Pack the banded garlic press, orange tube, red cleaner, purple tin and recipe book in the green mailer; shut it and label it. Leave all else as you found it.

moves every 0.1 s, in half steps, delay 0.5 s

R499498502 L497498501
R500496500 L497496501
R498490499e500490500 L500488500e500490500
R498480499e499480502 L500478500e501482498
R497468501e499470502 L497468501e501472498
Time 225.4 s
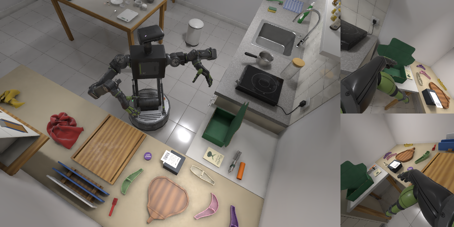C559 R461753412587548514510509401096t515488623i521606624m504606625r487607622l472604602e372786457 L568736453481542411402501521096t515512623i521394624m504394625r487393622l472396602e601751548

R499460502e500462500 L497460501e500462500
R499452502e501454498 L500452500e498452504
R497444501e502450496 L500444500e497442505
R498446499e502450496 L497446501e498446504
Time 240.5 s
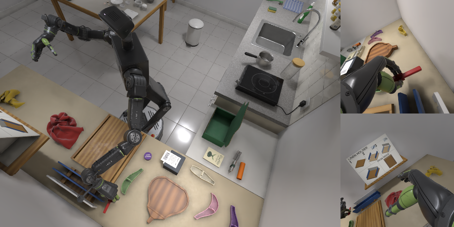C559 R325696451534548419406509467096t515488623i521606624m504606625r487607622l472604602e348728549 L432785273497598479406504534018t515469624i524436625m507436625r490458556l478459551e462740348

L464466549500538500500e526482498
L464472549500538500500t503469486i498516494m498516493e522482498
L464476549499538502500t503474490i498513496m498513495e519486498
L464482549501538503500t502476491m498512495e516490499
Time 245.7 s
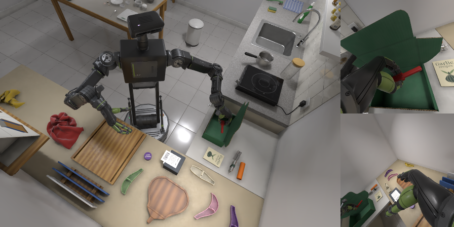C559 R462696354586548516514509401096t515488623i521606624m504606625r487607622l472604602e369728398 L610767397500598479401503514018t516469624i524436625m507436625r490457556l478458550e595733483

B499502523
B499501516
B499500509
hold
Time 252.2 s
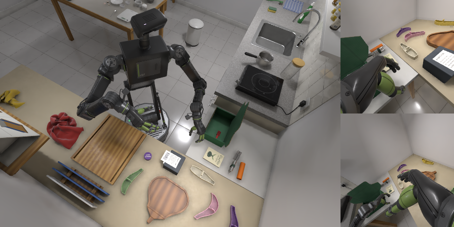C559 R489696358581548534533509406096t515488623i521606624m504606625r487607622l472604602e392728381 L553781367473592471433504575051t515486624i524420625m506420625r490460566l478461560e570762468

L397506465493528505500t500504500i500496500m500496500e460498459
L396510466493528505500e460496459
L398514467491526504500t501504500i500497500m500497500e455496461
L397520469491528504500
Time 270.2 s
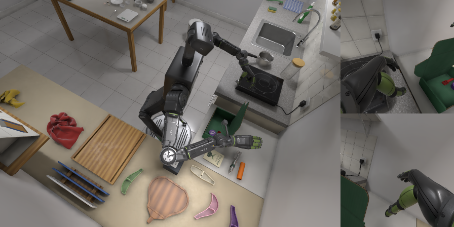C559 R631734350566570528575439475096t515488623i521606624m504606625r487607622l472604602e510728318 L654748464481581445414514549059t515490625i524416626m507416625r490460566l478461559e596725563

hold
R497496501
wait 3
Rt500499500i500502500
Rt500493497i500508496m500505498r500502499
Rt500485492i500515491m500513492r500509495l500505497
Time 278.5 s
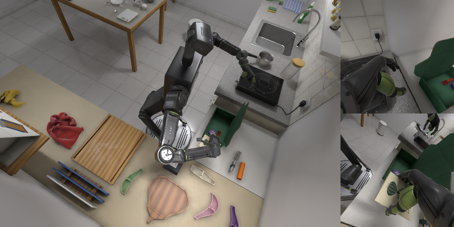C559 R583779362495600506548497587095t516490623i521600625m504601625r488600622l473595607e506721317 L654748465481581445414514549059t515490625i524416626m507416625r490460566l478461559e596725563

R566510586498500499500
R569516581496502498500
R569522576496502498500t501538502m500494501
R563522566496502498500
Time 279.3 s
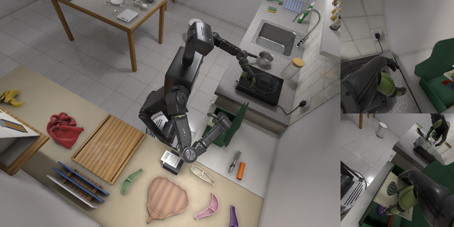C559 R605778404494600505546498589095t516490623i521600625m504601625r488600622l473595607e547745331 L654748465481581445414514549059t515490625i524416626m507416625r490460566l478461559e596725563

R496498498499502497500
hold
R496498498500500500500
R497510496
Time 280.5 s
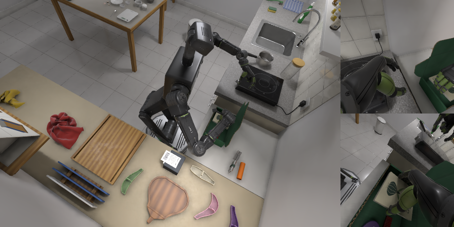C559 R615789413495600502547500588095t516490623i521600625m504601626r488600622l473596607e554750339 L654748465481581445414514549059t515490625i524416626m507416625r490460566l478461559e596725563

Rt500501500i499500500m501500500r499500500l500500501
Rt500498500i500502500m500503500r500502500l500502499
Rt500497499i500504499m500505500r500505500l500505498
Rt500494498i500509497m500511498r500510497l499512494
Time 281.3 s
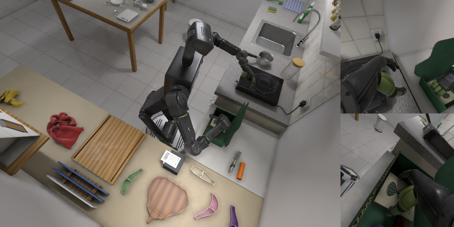C559 R615805413496600503547500588096t515487622i521602625m504601625r488602622l473596606e550756342 L654748465481581445414514549059t515490625i524416626m507416625r490460566l478461559e596725563

R497496496m500496502
hold
Rt498501500m500498500
hold
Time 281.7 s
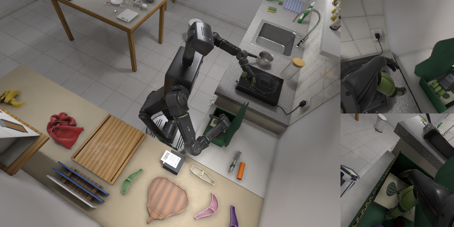C559 R615805413496600503547500588096t516482620i521610622m504613622r488610620l473605602e551756342 L654748465481581444414514549059t515490625i524416626m507416625r490460566l478461559e596725563

hold
R498468499
R498432499
R498404499
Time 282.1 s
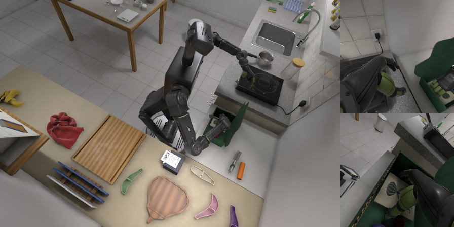C559 R615805413495600502547500588096t517483621i521610622m504611623r488610620l472608600e550756342 L654748465481581445414514549059t515490625i524416626m507416625r490460566l478461559e596725563

R494394495501502503500
R479402476502508510500
R463418454502516517500
R450440436506522523500
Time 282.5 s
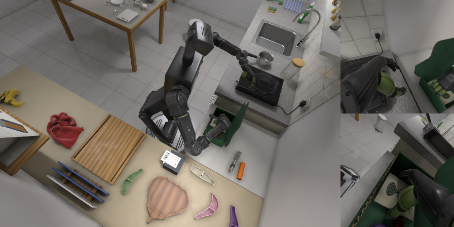C559 R615801413495600502547500588096t515484621i521610622m504610623r488610620l472608600e552754340 L654748465481581445414514549059t515490625i524416626m507416625r490460566l478461559e596725563

R441458422507524526500
R437466418508526529500e433458452
R439468419505526530500
R439468419504528531500
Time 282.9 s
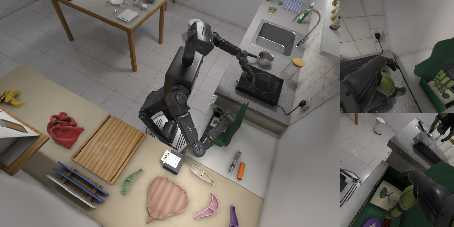C559 R612780410491600503550502586096t515484621i521610622m504610623r488610620l472608600e552746334 L654748465481581444414514549059t515490625i524416626m507416625r490460566l478461559e596725563

R437468418502526530500
R439468414500526530500
R440468411499526529500
R444470408496526529500
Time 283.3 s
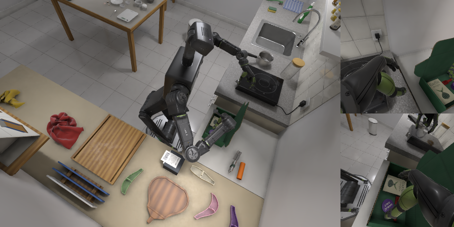C559 R600771394474596511564509576096t515484621i521610622m504610623r488610620l472608600e538737324 L654748465481581445414514549059t515490625i524416626m507416625r490460566l478461559e596725563

R451472407495528527500
R467478411495532522500
R483488415493534519500
R506498424492534512500
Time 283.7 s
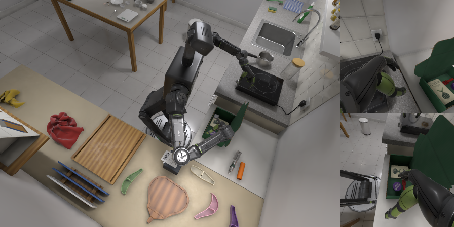C559 R586764376457588519575523562096t515484621i521610622m504610623r488610620l472608600e521727317 L654748465481581445414514549059t515490625i524416626m507416625r490460566l478461559e596725563

R527506431494536503500
R545516440496538495500
R559524447496536491500
R572530452498536486500
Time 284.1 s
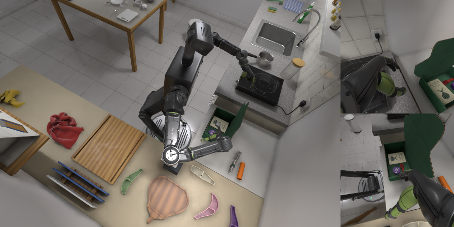C559 R578759359447581526580538546096t515484621i521610622m504610623r488610620l472608600e512719316 L654748464481581445414514549059t515490625i524416626m507416625r490460566l478461559e596725563

R581534456500536482500
R587538462501534480500e532526503
R591540464502532479500
R593542465503530477500
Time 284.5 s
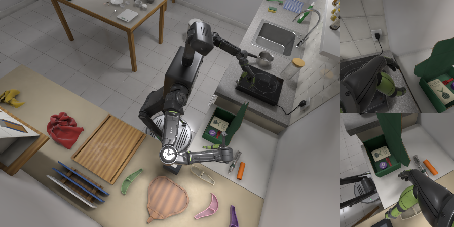C559 R585761343455580538589542518096t515484621i521610622m504610623r488610620l472608600e511718316 L654748464481581445414514549059t515490625i524416626m507416625r490460566l478461559e596725563

R592542466503530477500
R593544469504528475500
R593544469504526475500
R593544469506526476500
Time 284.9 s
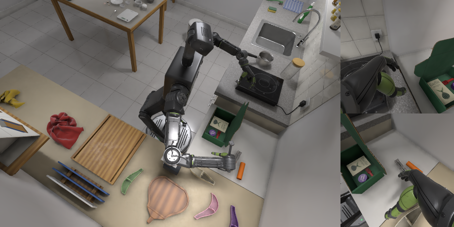C559 R601768335473584548595532498096t515484621i521610622m504610623r488610620l472608600e516723316 L654748464481581445414514549059t515490625i524416626m507416625r490460566l478461559e596725563

R591542473506526476500
R576536479504522479500
R556526484501516485500
R530512491500510491500
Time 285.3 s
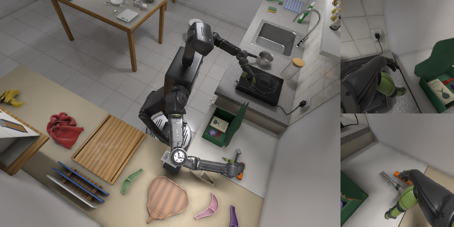C559 R625778326501584555596515475096t515484621i521610622m504610623r488610620l472608600e528734320 L654748464481581445414514549059t515490625i524416626m507416625r490460566l478461559e596725563

R509502500500504496500
hold
hold
hold
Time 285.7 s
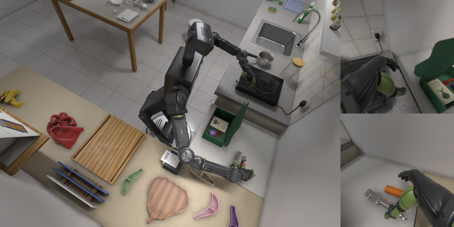C559 R643787320522580556592503460096t515484621i521610622m504610623r488610620l472608600e539742326 L654748464481581445414514549059t515490625i524416626m507416625r490460566l478461559e596725563

hold
R499498502
R501498503
hold
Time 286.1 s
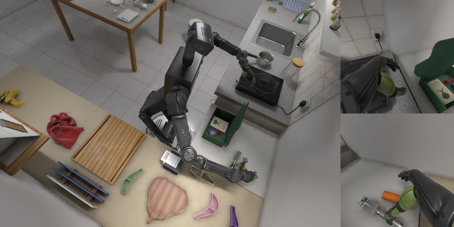C559 R646788320526579556590500457096t515484621i521610622m504610623r488610620l472608600e540743327 L654748464481581445414514549059t515490625i524416626m507416625r490460566l478461559e596725563

hold
hold
hold
Rt500501501i501499501m500500501r500492502l500499501
Rt500502501i502497502m501498501r500464499l501480507
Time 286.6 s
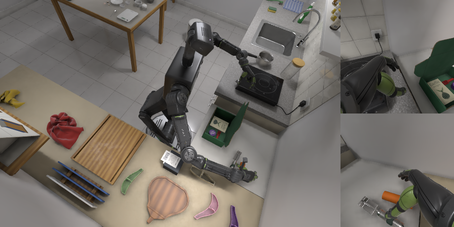C559 R646788320526579556590500457096t515484621i521610622m504610623r488610620l472608600e540743327 L654748464481581445414514549059t515490625i524416626m507416625r490460566l478461559e596725563

Rt500504502i503496502m502497502r501435474l505446500
Rm502496502r502441449l508434472
Rr502467452l505455455
Rl502483460
Rl500499481
Rr500500495
R500512504t500512502i500484502m500488500
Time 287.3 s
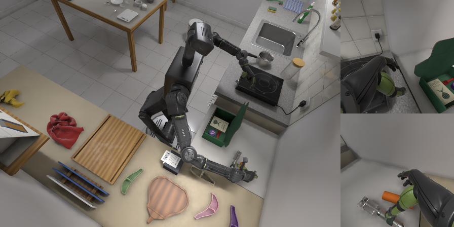C559 R646788320526579556590500457096t515485622i523608623m505609624r488573617l473585607e540743327 L654748464481581445414514549059t515490625i524416626m507416625r490460566l478461559e596725563

R505536512500498500500e516512513
R507552517t500512501i500486501m500489500e520518517
R506552514t500510500i500490500m500489500
R502548510t500509500i500491500m500489500
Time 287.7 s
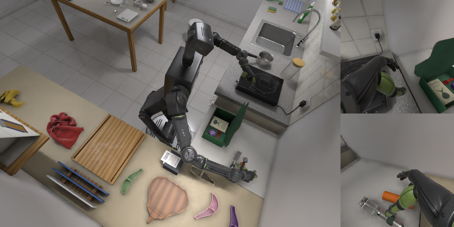C559 R646788320526579556590500457096t515487623i524606624m506606626r490540570l478539560e540743327 L654748464481581445414514549059t515490625i524416626m507416625r490460566l478461559e596725563

R500540504t500510500i500497500m500488500
R499526502t500510500i500489500m500488500
R498514504t500509500i500489500m500488500
R495514504t500509499i500489499m500487499
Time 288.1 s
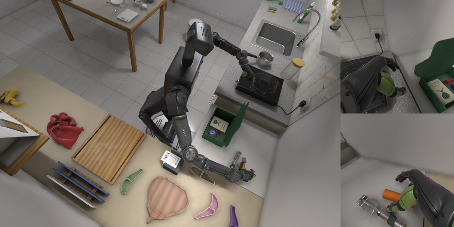C559 R648796322525579556591500458076t515500625i524589626m506594626r490540566l478539560e543746330 L654748464481581445414514549059t515490625i524416626m507416625r490460566l478461559e596725563

R495514504502498501500t500509499i500486499m500487499
Rt500510500i500487500m500488500
R495514504t500510500i500492500m500495500
Rt500499500m501500500
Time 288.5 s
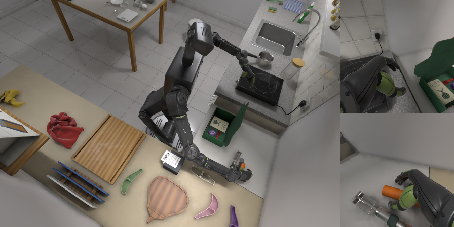C559 R648802323526579556591500458055t515511625i524582626m506581626r490540565l479539559e545748332 L654748465481581445414514549059t515490625i524416626m507416625r490460566l478461559e596725563

Rt501514497i499495498m500494497r500501500l500501500
Rt502528491i498488495m499487494r500501498l500501498
R495498504t504539485i497483493m499482491r500500497
R494470503r500500497l500501498
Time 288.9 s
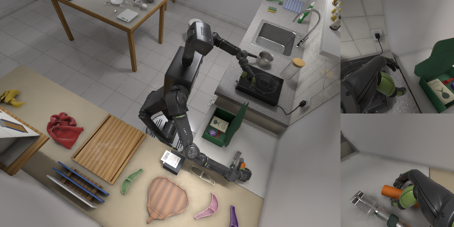C559 R649803323526580555591499458028t515520625i524563626m506565626r490540565l479539558e546748333 L654748465481581445414514549059t515490625i524416626m507416625r490460566l478461559e596725563

R483440502504498502500t504539484i497482493m499480491r500500497l501501498
R462422503500492509500t502532489i498485495m498483493r500500497l501501498
R435436507500486518500t502531489r500500497l500501498
R417466509498480526500t503534487i497484494m498481491l500500498
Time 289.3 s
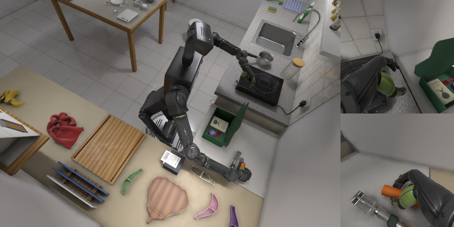C559 R649803323525580555591499459026t515522624i524561625m506564625r490541564l479540557e546748332 L654748465481581444414514549059t515490625i524416626m507416625r490460566l478461559e596725563

R405488509498476530500t504538485i496482493m499479490r500501497l500500498e462462474
R401494512500476531500l500500498
R401494514500476531500
R401492521497474532500r499501499l500501499
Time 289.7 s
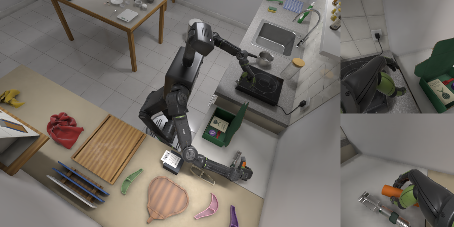C559 R643791324519581556593504462024t515523624i524561625m506564625r490540560l479541554e537742326 L654748464481581445414514549059t515490625i524416626m507416625r490460566l478461559e596725563

R402488528497474532500
R403484535497474532500
R407478544497476532500t503537486i498484494m500481491r500502499
R412470556496476529500
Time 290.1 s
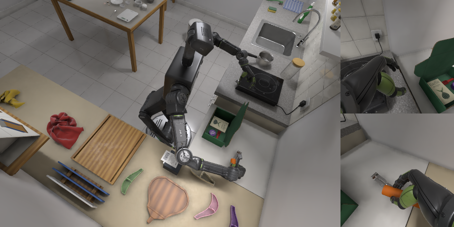C559 R625789326496583556595521475024t515523624i523561625m505564625r490541557l479541552e530736321 L654748464481581445414514549059t515490625i524416626m507416625r490460566l478461559e596725563

R421464570497480528500
R435460581497484523500t503535486
R452456592498490517500
R473456601
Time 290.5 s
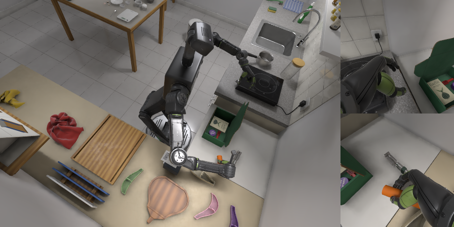C559 R601786332464579549589545493023t515523624i523560625m505563625r490542556l478542551e521729318 L654748464481581445414514549059t515490625i524416626m507416625r490460566l478461559e596725563

R493460605499502502500t502534487i498485494m501482491e519496498
R510464607502508496500e529508501
R523470604503514490500t501531489i498487495m500483492e537518506
R534480603503518486500t501528491i498489496m499485493
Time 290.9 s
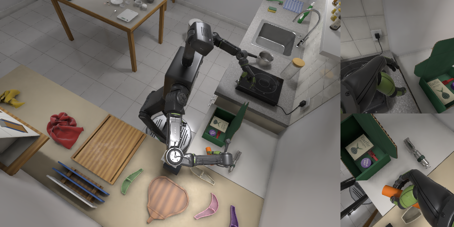C559 R585779347445573541580560502023t515523624i523560625m505563625r490543556l478542551e516725317 L654748464481581445414514549059t515490625i524416626m507416625r490460566l478461559e596725563

R541488600504522479500t501524493i499491497m499486494
R547496596504526475500
R551502589504528475500t501526492i498490497m499485494
R551510580505528473500t502530490i498488496m499483493
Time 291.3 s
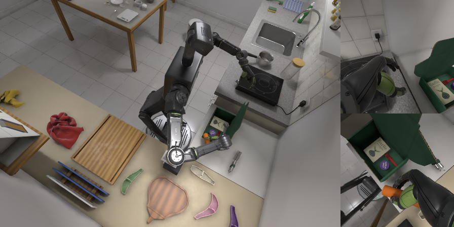C559 R584771369446573542580560500023t515523624i524560625m507564625r490543556l478542551e522726317 L654748465481581445414514549059t515490625i524416626m507416625r490460566l478461559e596725563

R550516573506530471500t503535487i497486495m498481491
R548520568506530471500t504538485i497484494m498479490
R547522565505528473500t505541484i497482493m498476489
R547526562503528472500i497482493
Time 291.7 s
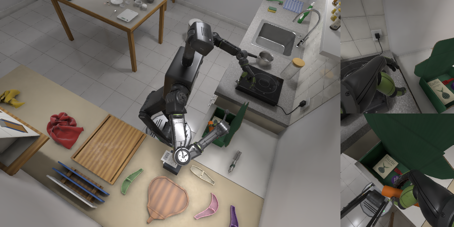C559 R593770388462578550586549489024t514523624i524560625m507564625r490543556l478542551e529732320 L654748465481581445414514549059t515490625i524416626m507416625r490460566l478461559e596725563

R542524553504526475500t505540484
R534520543504522479500t505537486i497486495m500479490
R520514526500514487500t504534488i498487495m500481491
R506506510t504531490i498488496m499482492e507510513
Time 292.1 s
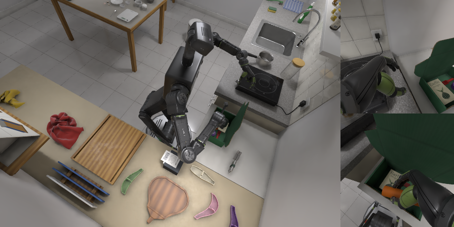C559 R605773405490581558590532471023t514523624i523560625m505564626r490543556l478542551e538743327 L654748465481581445414514549059t515490625i524416626m507416625r490460566l478461559e596725563

Rt503527492i498491497m498484493
Rt502520495i499494498m499487494l500500499
Rt502518495i499494498
Rt502518496i499495498m500488495
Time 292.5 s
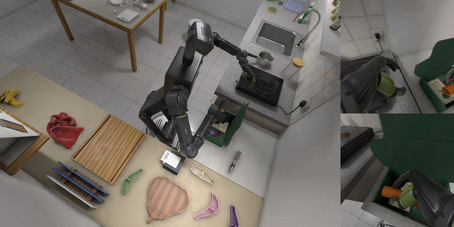C559 R616778417514578561588518456022t514523624i523559625m506563626r490543556l478542551e544756338 L654748465481581445414514549059t515490625i524416626m507416625r490460566l478461559e596725563

Rt502519496
R497498496t502524494i498492498m499486494l500500501
Rt502529492i498490497m498484493
Rt502529491
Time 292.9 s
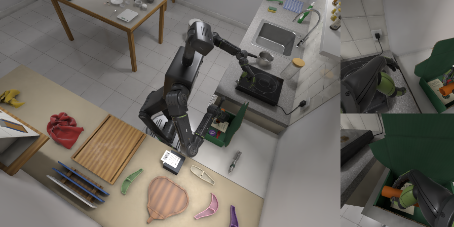C559 R617779419518578560587516454024t514522625i524559626m506563626r490543556l478542551e545757340 L654748465481581445414514549059t515490625i524416626m507416625r490460566l478461559e596725563

Rt502528491
Rt502526492
hold
R497502501494498503500
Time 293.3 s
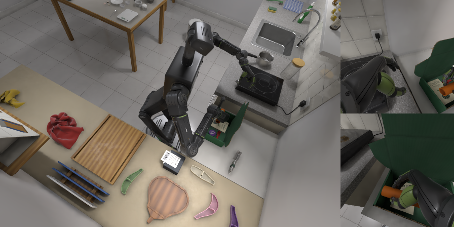C559 R617779418518578560587516454024t515522625i524559626m507563626r490543556l478542551e544757339 L654748465481581444414514549059t515490625i524416626m507416625r490460566l478461559e596725563

R496508503484498510500t501524493i499492497m501485493
R498514504476496512500t501523493
R500520504473494513500t501524493
R499538502479496510500t501523494i498493498
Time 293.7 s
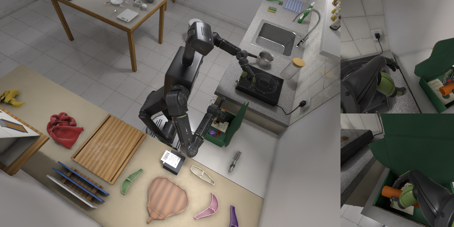C559 R617779418518578560587516454023t515523625i524559626m505563626r490543556l478542551e544757339 L654748465481581445414514549059t515490625i524416626m507416625r490460566l478461559e596725563

R497554501487498507500t502524493
R496558498e490512506
R496552498i499492497e487510503
R496542498t502527492i498490496m498483492
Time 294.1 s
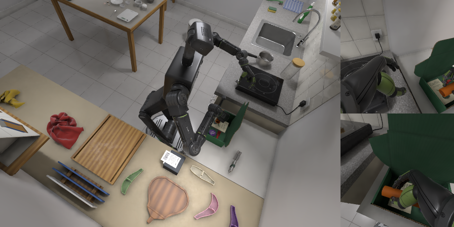C559 R617782419511586550587516454023t515522625i524559626m507563626r490543556l478542551e552757343 L654748465481581445414514549059t515490625i524416626m507416625r490460566l478461559e596725563

R498528499t501519496i499494498m499488495
R498514499t500506499i499498500m500496499
Rt501499500i500502501m501502500
R497504501t501498500i500504501m501504500
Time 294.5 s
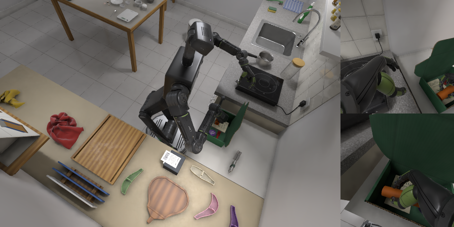C559 R617793419506590542587516454023t515522625i524559626m507563626r490544556l478542551e551759345 L654748465481581445414514549059t515490625i524416626m507416625r490460566l478461559e596725563

Rt501496500i500506500m500506500
Rt501492499i501518499m500513499r500498504l501498503
Ri500518498m500510499r500499503l501497504
Rt500498499i500510499m500506499r500498506l501499503
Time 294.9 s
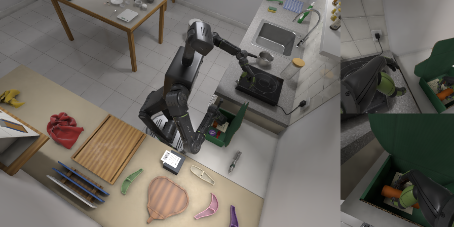C559 R617798418507590543587515454025t514521625i524559626m506563626r490544556l478542551e549760345 L654748465481581445414514549059t515490625i524416626m507416625r490460566l478461559e596725563

Rt500505500i499501500r500499503l501498503
R498478499l501498503
R498448499r500498503
R497418496502498501500i500499500r500498503l500500502
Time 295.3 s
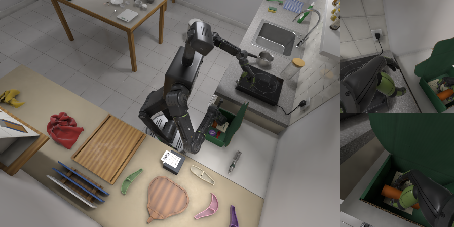C559 R617798419506590543587516454042t515514624i524571626m507572626r490542558l478541553e549761346 L654748465481581444414514549059t515490625i524416626m507416625r490460566l478461559e596725563

R493402492504494502500r500499503e528462481
R482416482509486505500e509456464
R473446470515476510500r500501501l500501501
R466474462519468512500r500501501
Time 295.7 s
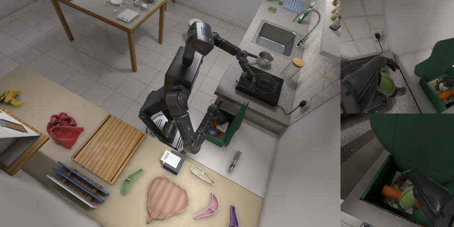C559 R617795419506590543587516454043t515517624i523576625m507576625r490541562l479538557e551759345 L654748465481581445414514549059t515490625i524416626m507416625r490460566l478461559e596725563

R464486461520468510500l500500501
R462492460521468511500
R461494457520468513500i500501500
R459496449520468513500
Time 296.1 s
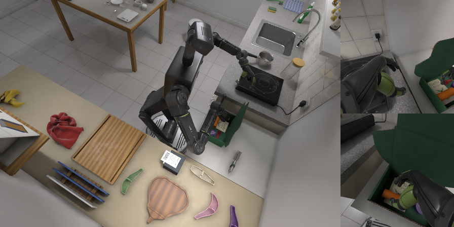C559 R614778416501588547590520461042t515518624i523575625m507576625r490539565l479538558e552751338 L654748465481581444414514549059t515490625i524416626m507416625r490460566l478461559e596725563

R454498445520470513500t500499500m500501500
R450500436520470513500
R446502427519470515500
R442504416518472514500
